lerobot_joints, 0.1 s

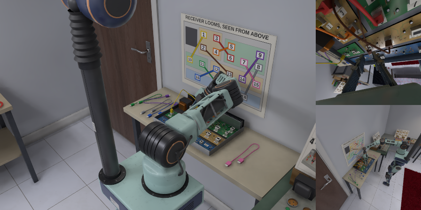R joints -2 89 59 49 -31 70 -132, 526 380 61, -40 41 -82, -31 -90 -30, 29. Torso joints 443. Base. Camera -393 -520 991, 52 65 -55, 75 -66 -6
{"j1.pos": -2.4, "j2.pos": 88.8, "j3.pos": 59.3, "j4.pos": 49.2, "j5.pos": -30.5, "j6.pos": 70.5, "j7.pos": -132.4, "grip.pos": 21, "t1.pos": 443.4, "forward.pos": 0.0, "left.pos": 0.0, "turn_left.pos": 0.0}

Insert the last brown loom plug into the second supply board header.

{"j1.pos": -4.1, "j2.pos": 90.3, "j3.pos": 59.3, "j4.pos": 45.0, "j5.pos": -30.0, "j6.pos": 73.4, "j7.pos": -133.0, "grip.pos": 21, "t1.pos": 443.4, "forward.pos": 0.0, "left.pos": 0.0, "turn_left.pos": 0.0}
